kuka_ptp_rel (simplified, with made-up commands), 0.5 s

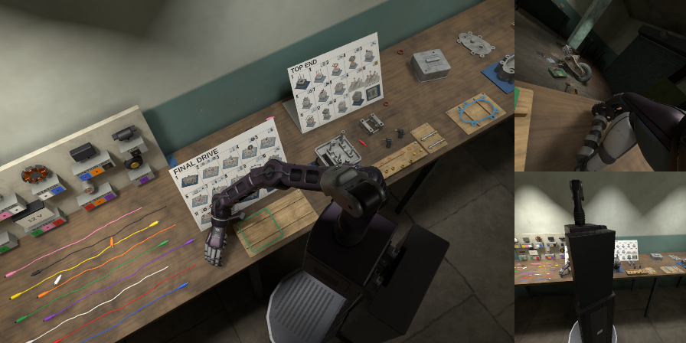R joints 61 1 -120 40 -16 48 64, 427 107 23, -9 24 -97, -35 90 26, 81, tips 13 -11 102, 18 96 100, 3 93 104, -11 89 102, -24 88 86. Torso joints 797. Base. Camera 16 325 1407, 31 -36 -88, -81 -58 -5

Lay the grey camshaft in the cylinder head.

PTP_REL {A1 11.31, A2 9.49, A3 -2.21, A4 24.64, A5 -1.03, A6 -10.31, A7 7.81}
GRIP(76.7)
